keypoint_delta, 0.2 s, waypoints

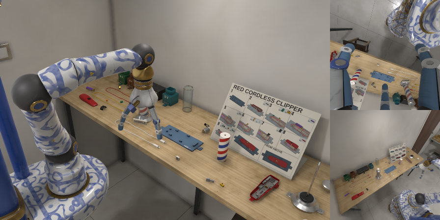R -63 556 823, 0 100 0, -64 0 77, 142, tips 0 -82 147, 71 41 147, -71 41 147. Base. Camera 872, 1 52 86, 100 -1 0

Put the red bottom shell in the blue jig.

R506500498490500502511500497t500509500i493496500m507496500
